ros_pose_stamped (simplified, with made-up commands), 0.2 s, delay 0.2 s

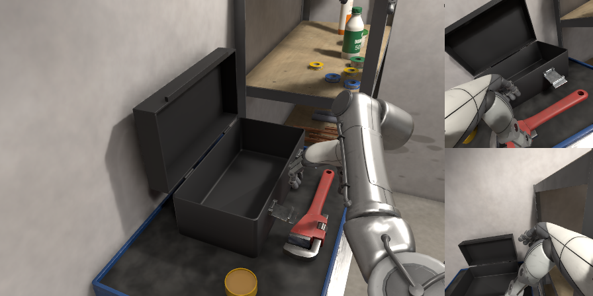R 546 -196 1423, 33 66 -68, 94 -31 15, 104, tips 9 -10 133, 25 112 135, 7 113 135, -11 113 131. L 557 91 1076, 0 -14 -99, -100 1 0, 85, tips 10 -1 134, 25 -102 136, 6 -101 135, -11 -102 131. Camera 457 781 1624, 38 -74 -55, -90 -42 -5
right_pose: {position: {x: 0.5457, y: -0.1957, z: 1.4228}, orientation: {x: -0.725, y: -0.560, z: -0.361, w: 0.175}}
right_gripper: {position: 0.1037}
right_thumb: {thumb_x: 0.0088, thumb_y: -0.0099, thumb_z: 0.1331}
right_index: {index_x: 0.0249, index_y: 0.1122, index_z: 0.1349}
right_middle: {middle_x: 0.0065, middle_y: 0.1127, middle_z: 0.1354}
right_ring: {ring_x: -0.0114, ring_y: 0.1131, ring_z: 0.1314}
left_pose: {position: {x: 0.5569, y: 0.0905, z: 1.0760}, orientation: {x: 0.702, y: -0.709, z: 0.049, w: 0.049}}
left_gripper: {position: 0.0847}
left_thumb: {thumb_x: 0.0104, thumb_y: -0.0007, thumb_z: 0.1338}
left_index: {index_x: 0.0248, index_y: -0.1017, index_z: 0.1355}
left_middle: {middle_x: 0.0063, middle_y: -0.1015, middle_z: 0.1353}
left_ring: {ring_x: -0.0113, ring_y: -0.1024, ring_z: 0.1312}

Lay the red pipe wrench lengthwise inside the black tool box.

right_pose: {position: {x: 0.5456, y: -0.1957, z: 1.4229}, orientation: {x: -0.725, y: -0.560, z: -0.361, w: 0.175}}
left_pose: {position: {x: 0.5560, y: 0.0936, z: 1.0666}, orientation: {x: 0.703, y: -0.710, z: 0.034, w: 0.036}}
left_gripper: {position: 0.0846}
left_thumb: {thumb_x: 0.0101, thumb_y: -0.0005, thumb_z: 0.1337}
left_index: {index_x: 0.0247, index_y: -0.1011, index_z: 0.1354}
left_middle: {middle_x: 0.0063, middle_y: -0.1016, middle_z: 0.1353}
left_ring: {ring_x: -0.0113, ring_y: -0.1023, ring_z: 0.1313}
